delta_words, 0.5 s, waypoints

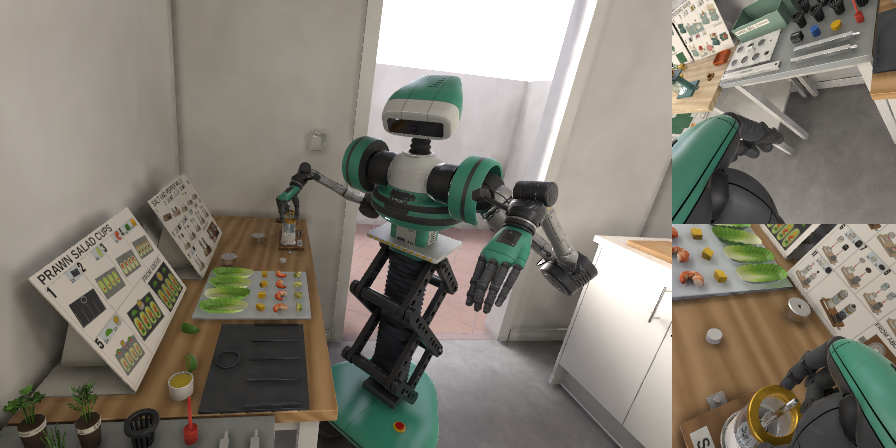R -148 483 1396, 12 99 -12, -70 0 -71, 33, tips 15 13 125, 15 79 126, 6 43 69, -10 41 61, -21 40 56. L 331 333 624, 0 100 0, 68 0 73, 96, tips 15 12 123, 21 -106 124, 4 -106 125, -13 -107 122, -28 -104 102. Base. Camera 1397, 3 33 94, 100 -10 0

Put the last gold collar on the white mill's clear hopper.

R up 1 tipaway 0 open 4t500497500i500503500m500500500r500500500l500500500 B500500500
